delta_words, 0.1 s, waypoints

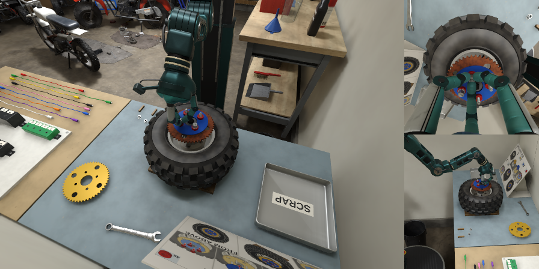R -62 397 388, 0 100 -1, 33 1 94, 7, tips 0 -11 152, 10 6 151, -11 6 151. Base. Camera 615, 1 77 64, 100 -1 0

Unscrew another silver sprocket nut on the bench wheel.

R right 1 up 1 away 1 cw 1 close 4t500517490i479488485m522488485 B500500500
